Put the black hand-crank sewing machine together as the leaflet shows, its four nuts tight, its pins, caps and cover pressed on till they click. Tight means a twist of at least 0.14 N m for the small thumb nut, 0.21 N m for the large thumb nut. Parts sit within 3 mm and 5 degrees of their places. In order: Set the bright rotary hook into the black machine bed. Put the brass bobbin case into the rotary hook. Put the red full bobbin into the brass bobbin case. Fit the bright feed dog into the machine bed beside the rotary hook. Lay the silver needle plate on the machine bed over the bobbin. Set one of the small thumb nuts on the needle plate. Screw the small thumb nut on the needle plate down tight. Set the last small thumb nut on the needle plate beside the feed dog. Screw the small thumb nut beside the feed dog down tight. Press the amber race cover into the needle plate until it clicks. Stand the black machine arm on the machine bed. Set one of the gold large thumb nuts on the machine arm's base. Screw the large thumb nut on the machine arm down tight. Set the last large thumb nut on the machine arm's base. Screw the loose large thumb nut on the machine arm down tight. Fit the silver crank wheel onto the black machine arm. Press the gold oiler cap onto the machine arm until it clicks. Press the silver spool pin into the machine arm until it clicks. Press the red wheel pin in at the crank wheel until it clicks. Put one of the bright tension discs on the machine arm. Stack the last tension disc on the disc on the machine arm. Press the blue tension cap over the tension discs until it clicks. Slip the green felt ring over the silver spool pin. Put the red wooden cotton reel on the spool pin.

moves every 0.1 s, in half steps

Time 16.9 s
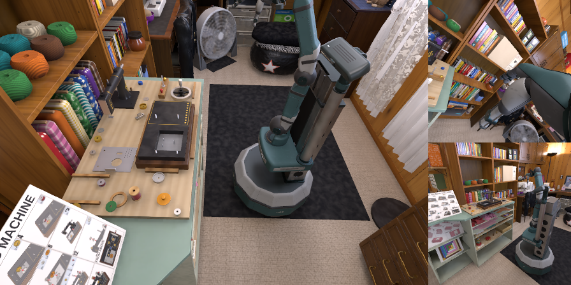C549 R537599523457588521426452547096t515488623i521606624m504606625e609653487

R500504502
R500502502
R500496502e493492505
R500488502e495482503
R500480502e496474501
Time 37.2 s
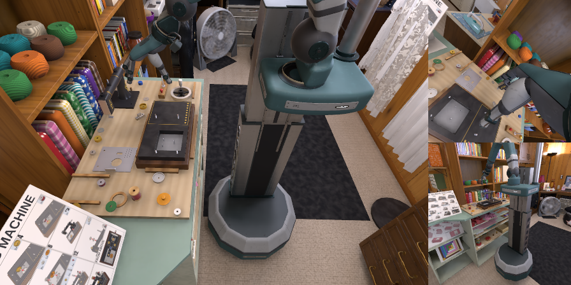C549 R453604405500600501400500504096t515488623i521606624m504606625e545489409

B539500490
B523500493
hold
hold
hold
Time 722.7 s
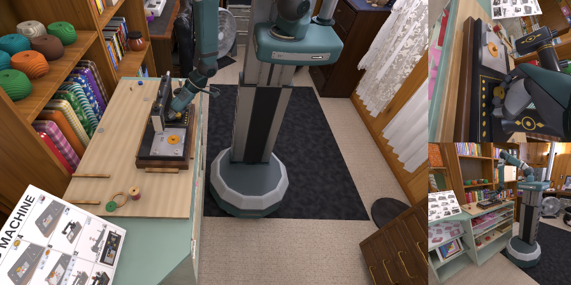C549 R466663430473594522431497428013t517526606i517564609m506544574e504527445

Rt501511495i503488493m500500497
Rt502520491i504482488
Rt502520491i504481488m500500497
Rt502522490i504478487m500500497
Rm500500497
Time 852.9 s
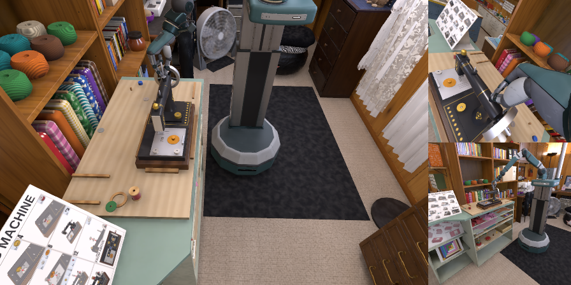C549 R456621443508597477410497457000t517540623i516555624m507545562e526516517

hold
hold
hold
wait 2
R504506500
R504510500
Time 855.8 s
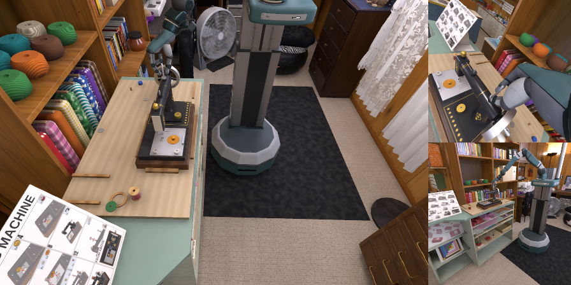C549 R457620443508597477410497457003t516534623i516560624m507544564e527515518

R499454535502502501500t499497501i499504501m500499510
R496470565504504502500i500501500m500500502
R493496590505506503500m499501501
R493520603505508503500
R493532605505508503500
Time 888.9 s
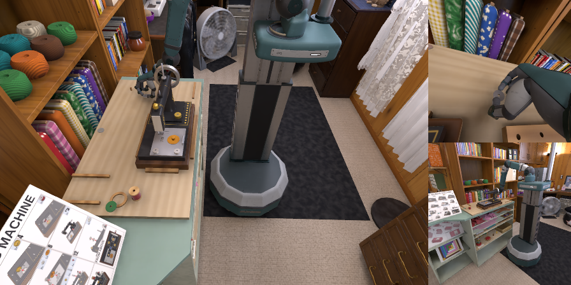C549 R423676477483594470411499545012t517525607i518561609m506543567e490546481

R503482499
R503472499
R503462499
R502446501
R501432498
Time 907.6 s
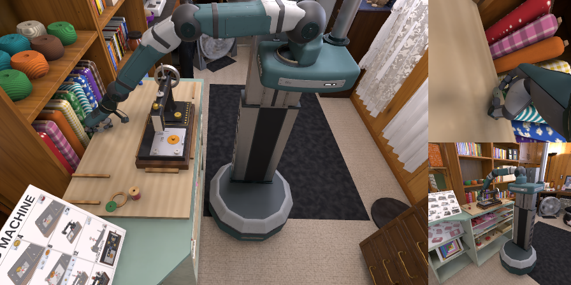C549 R385680427484594530409498458013t517524606i518561607m506544574e484572432

Ri500498500
R505508518t500502500m500500499
Rt500504499i500498499m500500497
hold
Ri500497499m500500497
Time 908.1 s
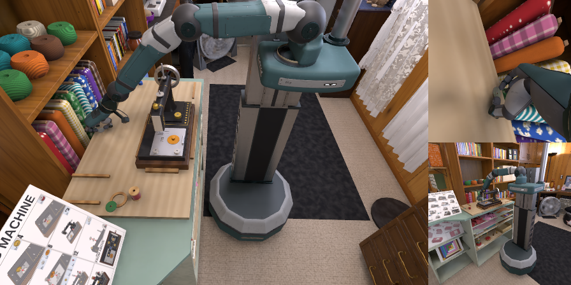C549 R385680428484594530409498458012t517526606i518562607m506544572e484572432

Rm500500497
Rm500500497
R499502517m500500497
R501498518
R501494518t500502499m500500497
R501488518t500501500
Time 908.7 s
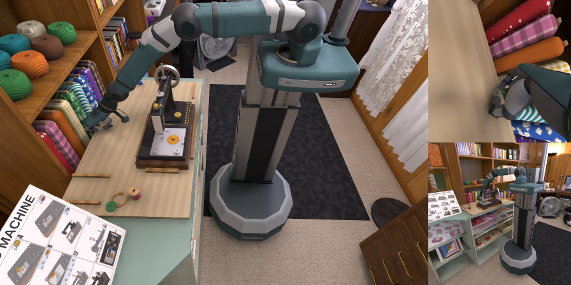C549 R385680428485594530409499458012t517526606i518562608m506544567e484571433

R501484518497500501500i501497499m500500499
R501482518m500500501
R502486516t500500499m500500502
R500490515
hold
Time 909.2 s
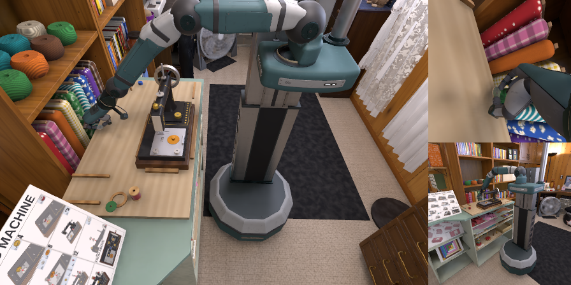C549 R385676428484594530409498458012t517526607i518561608m506544567e484567433

R501502518
hold
hold
hold
R502492516
R503482517498500499500
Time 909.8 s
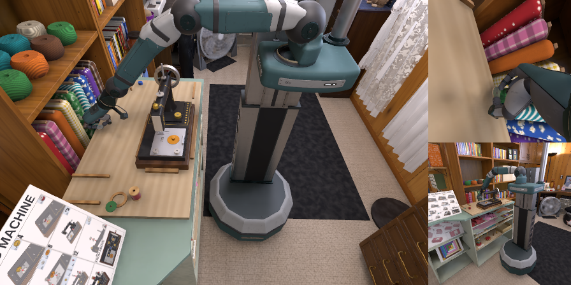C549 R385675428484594530409498458012t517526606i518561608m506544568e484566433

R515478516
R526476516
R535466516498498499500
R539452515
R552438515
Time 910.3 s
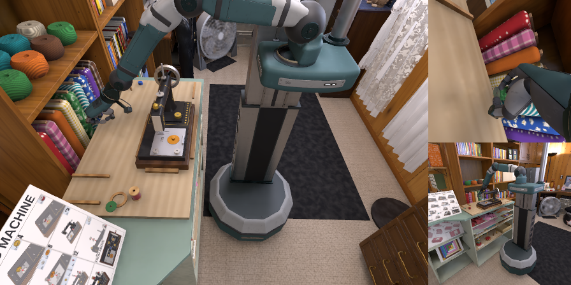C549 R392667427484594529409498458012t517526606i518561608m506544568e486553432

R567430513498498499500
R578430511i500497499
R585432512498496499500t500503499i500496498
R588436514m500500499
R588436514499496497500i501495498m500500498
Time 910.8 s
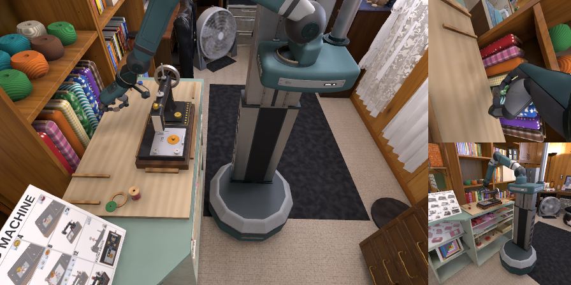C549 R412648426483594529410497457011t517526607i518561608m506544567e496527432

R588438514499496497500i501495498
R588436514499496497500m500500498
R590436514498496499500
R587438515498496499500
R585440516499496497500
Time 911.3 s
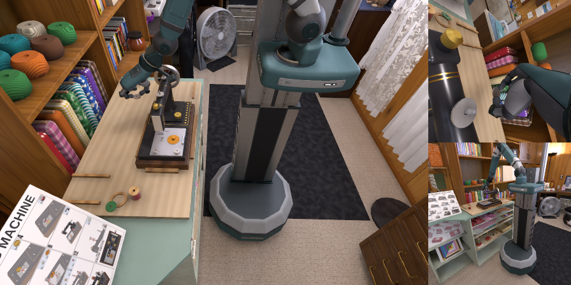C549 R435632424482594529411497455011t517527607i518562608m506544565e514506431

R578444516499496497500
R570454516499496497500
R558466517498496499500
R539484520
R523500521
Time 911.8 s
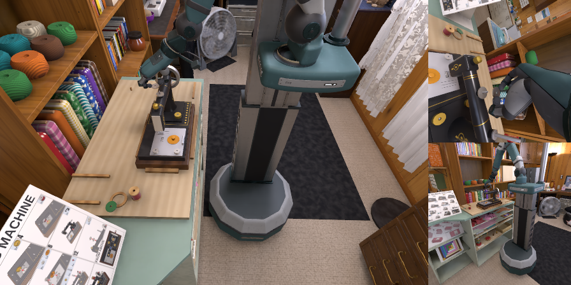C549 R452621422482594529412497452011t517527607i518562608m506544565e531495432

Ri501495498
R501504522t500501499i501496498m500500501
Rm500500502
hold
Rm500500502
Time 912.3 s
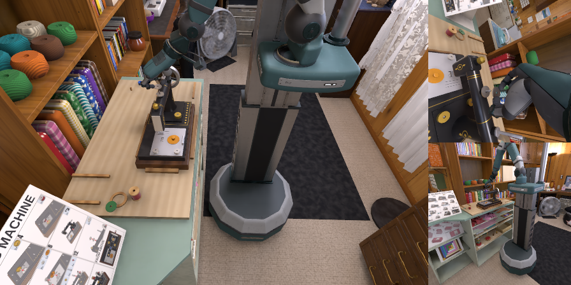C549 R454621422482594529412498452011t517527607i518562608m506544566e531495432

hold
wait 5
R500504520498498499500
R502508516498496499500
R502512514500496500500
R502512514500496500500
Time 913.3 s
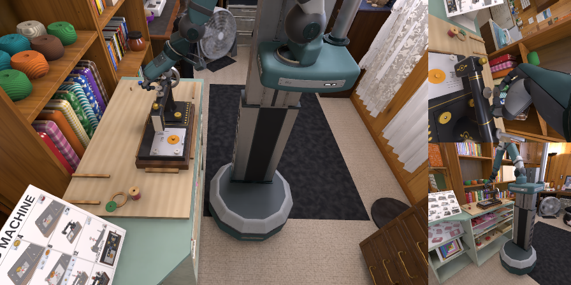C549 R454622421482594529413498451011t517526607i518562608m506544568e530496431

hold
R497504521498498499500
hold
hold
R498500523
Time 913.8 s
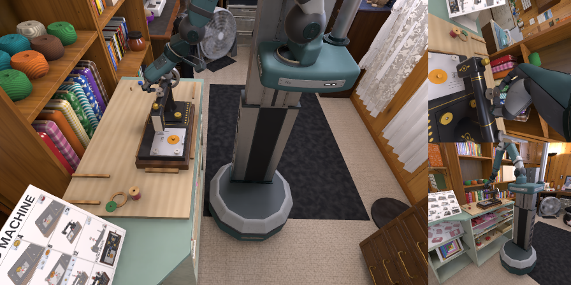C549 R454623420482594529413499450011t517526607i518562608m506544568e530496431

hold
hold
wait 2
R498504523
R496506523498500499500
R496506523
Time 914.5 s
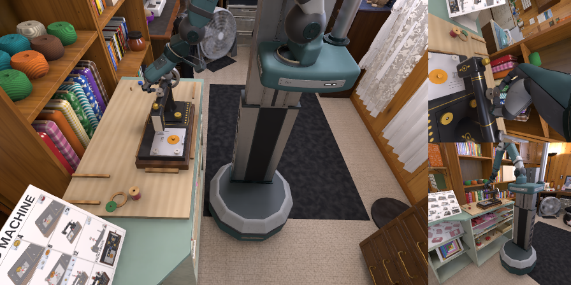C549 R454624420482594529413499451011t517526607i518562608m506544568e529496431

R496506523
R498506523
R498508523
R499510522
R497510521
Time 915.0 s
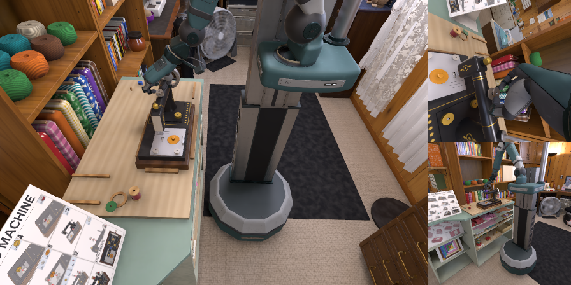C549 R454625420482594529413499451011t517526607i518561608m506544568e528497431

R498510523
R498510523
R498510523
R496510523
hold
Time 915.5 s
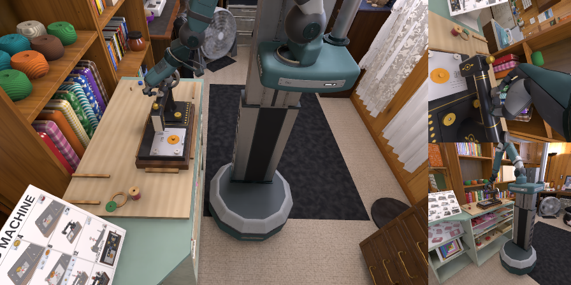C549 R454627420482594529413499451011t517526607i518561608m506544568e526498430

hold
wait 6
Rt500501499i500498499
Rt500501500i500499500
Rt500498500i500502500
Rt500495500i500504500
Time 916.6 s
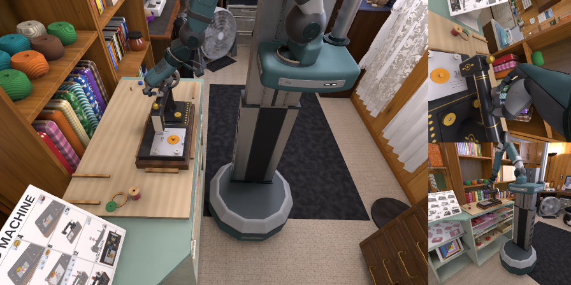C549 R454627420482594529413499451012t517526607i518561608m506544568e526498430

Rt499492500i499511500m500500501
Rt499494500i499509500m500500504
Rt500500499i499506500m500500505
Rm500500505
hold
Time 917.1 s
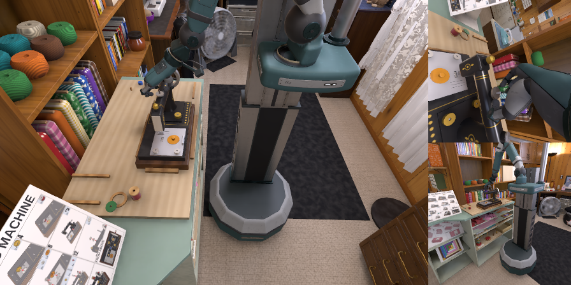C549 R454627420482594529413499451022t517521606i517571608m506544572e526498430

hold
R498496523t500501500m500500501
R498482523498500499500
R496464523
R492446523
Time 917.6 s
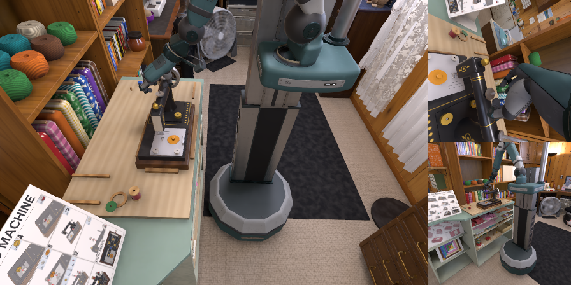C549 R454623420483594528413499451020t517522606i517571608m506544574e529496431

R489432524
R487424525498500499500
R487428525
R487440525
R488458526
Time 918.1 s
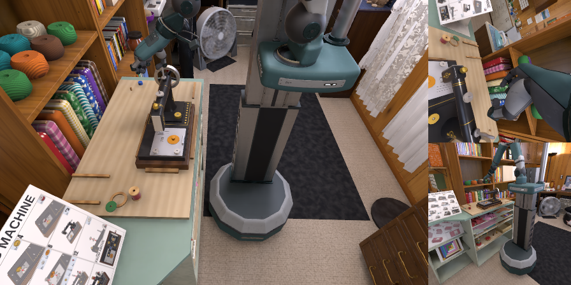C549 R451604420483594528413499452020t517522606i517571608m506544574e543490433

R493480525
hold
hold
hold
B492500501
B477500502
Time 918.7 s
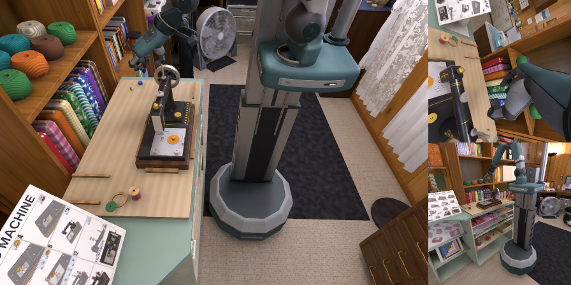C549 R451603421483594529413499451020t517522606i517571608m506544574e545490434

B462500502
B456500503
B460500503
B473500503
hold
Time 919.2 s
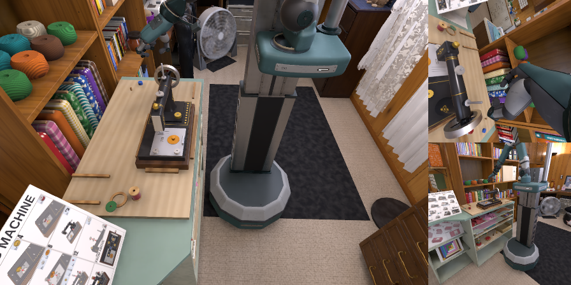C549 R452603440483595528413499451020t517522606i517571608m506544574e546490452

hold
hold
hold
hold
hold
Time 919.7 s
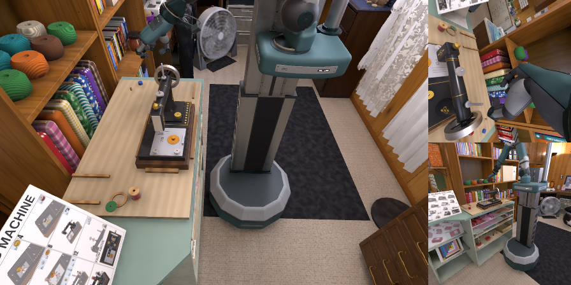C549 R452603439483594528413499451020t517522606i517571608m506544574e546490452

hold
hold
hold
hold
hold
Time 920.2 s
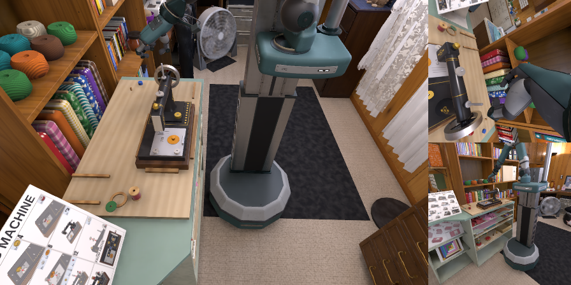C549 R452603439483594528413499451020t517522606i517571608m506544574e546490452

Rt500499503i499503504
Rt501492512i498511513
Rt500480517i497524516
Rt500470514i499526512
Rt498473506i501521504
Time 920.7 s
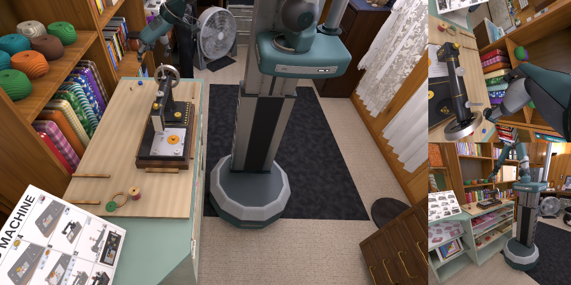C549 R452603439483594528413499451057t517499624i514599625m506544574e546490452

Ri501511499
hold
Rt499498499
hold
Rt500502501i500498501
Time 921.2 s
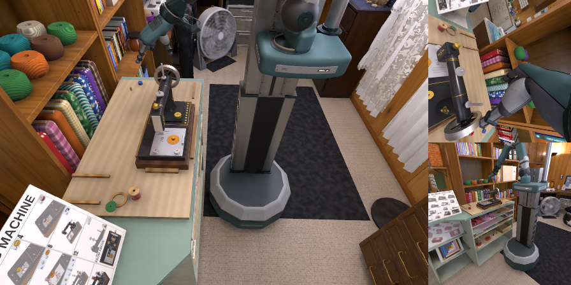C549 R452603439483594528413499451070t515488623i515602625m506544574e546490452

R492510532496502498500t500517501i500488500
R485522546495510497500i500488500
R474536565492516498500i500489500
R466546579492522498500t500511500i500489500
R461556590489524499500t500514500i500487500
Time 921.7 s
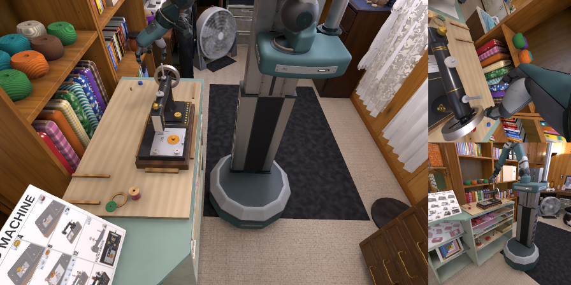C549 R448609446488596526408499461045t515506624i515588626m506544574e538493453

R457564597489528499500t500515500i500489500
R456568603487530499500t500512500i500489500
R456570605487530500500t500502500i500497500m500500499
R457570608488530501500t500501500i500495500m500499500
R459568607488528501500t500498500i500498500
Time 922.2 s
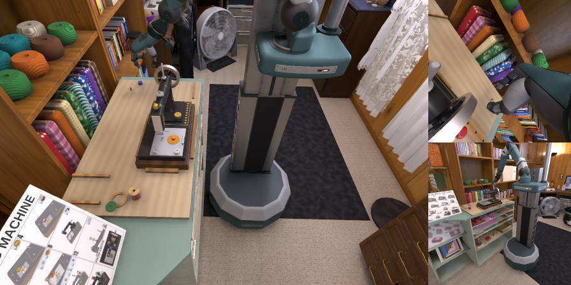C549 R435628468496598518401497490024t515519624i515573626m506543574e518504461

R460568605488528501500t500503499i500494499m500500499
R460568605488528503500t500499500i500499500m500501500
R460568605488526503500t500504499i500496499
R461568603489526504500t500499500i500501500m500500501
R461568603489526504500t500504500i500496500m500500499
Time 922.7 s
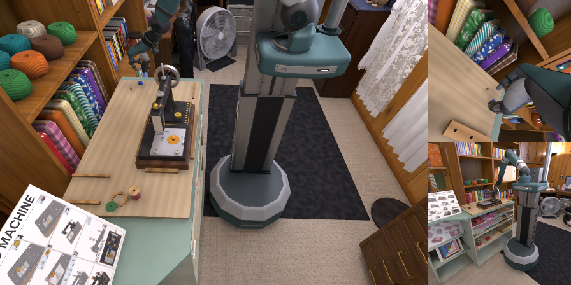C549 R423646489498600509401497516021t516521624i515570625m506544574e503521472

R462568601488526503500t500505499i500495499m500500497
R463568598489524504500m500500497
R466568592489522504500t500499500i500504500m500500502
R475564579492516503500m500500502
R486560559494510504500m500500502
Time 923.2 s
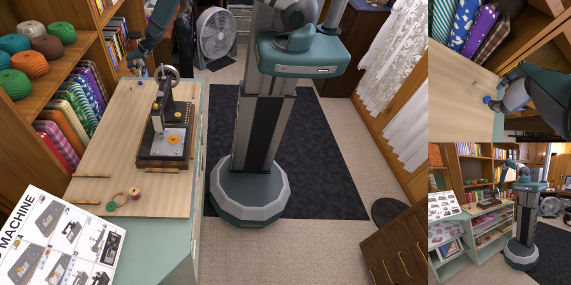C549 R413663507499600501406498535019t515523624i516571625m506544573e495542482

R497550540497506503500m500500501
R502538525t500499501
R505524518
hold
hold
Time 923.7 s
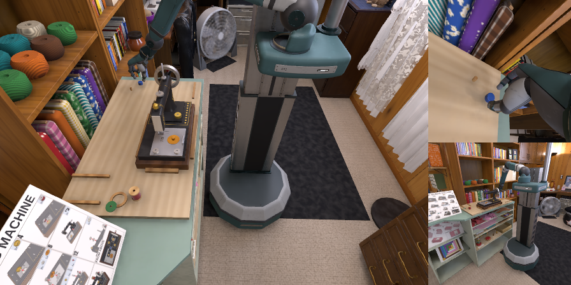C549 R412670509498600501407498537021t515522625i516572625m506544574e493550484

hold
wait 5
R508514512
R511526510
R510530511
R507522514
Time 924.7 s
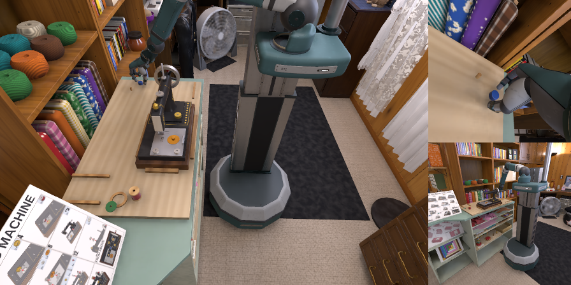C549 R412674508498600501407498537021t515522625i516572625m506544574e492553485

R507514514
hold
hold
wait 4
R507502519
R508502521
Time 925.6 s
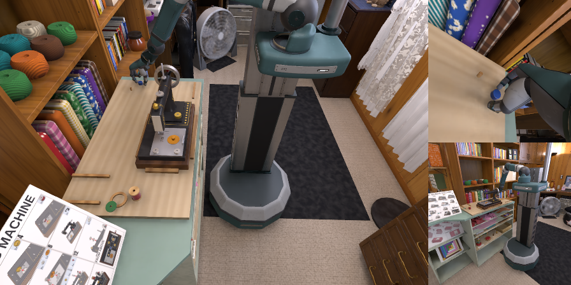C549 R412676508498600501407498537021t515522625i516572625m506544574e492554485

R509500524
R507500523
hold
hold
hold
R507502514
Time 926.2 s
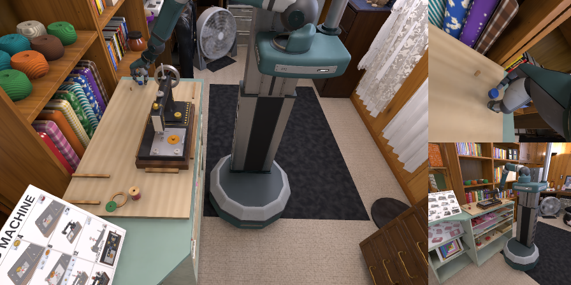C549 R412676510498600501407498537021t516522625i516572625m506544574e492554485

R506502511
R505502509
R505500509
hold
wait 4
R505502513t500506500i500497501
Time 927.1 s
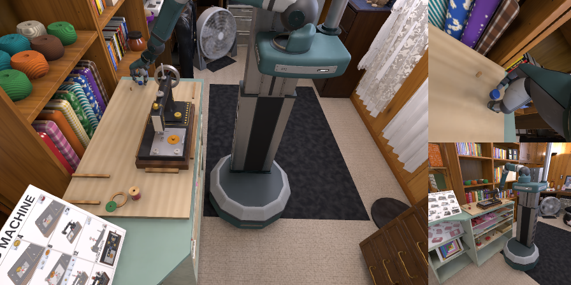C549 R412676508498600501407498537021t515522625i516572625m506544574e492554485

R504502511
Rt500506500i500496500
Rt500505500i500493500
Rt500505500i500493500
Rt500505500
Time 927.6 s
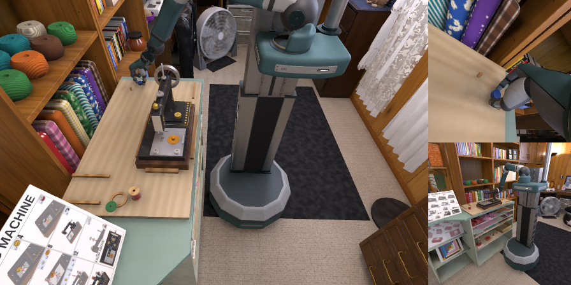C549 R412676508498600501407498537010t516529625i516565626m506544574e492554485

Rt500501499
Rt500506498i501492498m500500499
Rt501512496i502487495m500500497
Rt501517495i502483494
Ri502485495m500500497
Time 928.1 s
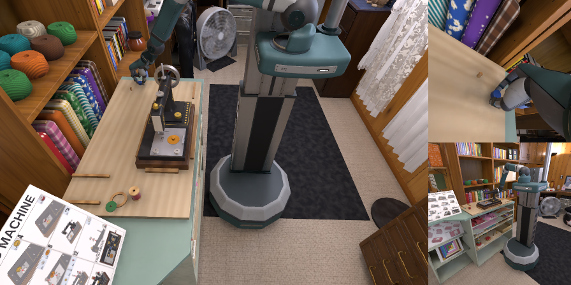C549 R412676508498600501407498537008t515530624i516562625m507544572e492554485

Rm500500497
R507498514m500500497
R507492514m500500497
R506482516
R506472516t503516495m500500497
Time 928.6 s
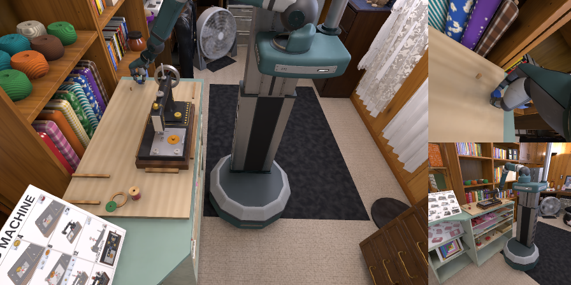C549 R412674508498600501407498537007t514531624i516562625m507544568e492553484

R508464512
R511450505497498501500
R519440493m500500497
R529432471497494501500
R539432450498490499500
